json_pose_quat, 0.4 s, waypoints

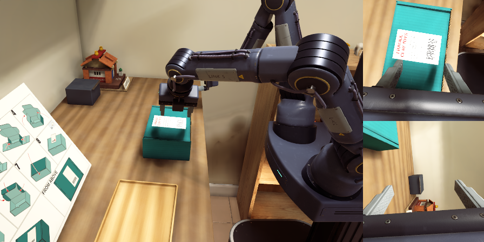R 477 -287 994, 97 19 -14, 14 0 99, 110. L 529 -16 973, 2 -52 -85, -100 1 -3, 73. Base. Camera 567 791 1393, -6 -87 -49, -100 4 5
{"right": {"position": [0.477, -0.287, 0.994], "rotation": [0.410, 0.486, 0.576, 0.513], "gripper": 0.110}, "left": {"position": [0.529, -0.016, 0.973], "rotation": [0.180, 0.675, -0.686, 0.201], "gripper": 0.073}, "base": [0.000, 0.000, 0.000]}

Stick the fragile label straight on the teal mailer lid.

{"right": {"position": [0.477, -0.286, 0.995], "rotation": [0.411, 0.486, 0.576, 0.513]}, "left": {"position": [0.520, 0.079, 1.019], "rotation": [0.113, 0.709, -0.670, 0.188], "gripper": 0.110}, "base": [0.000, 0.000, 0.001]}
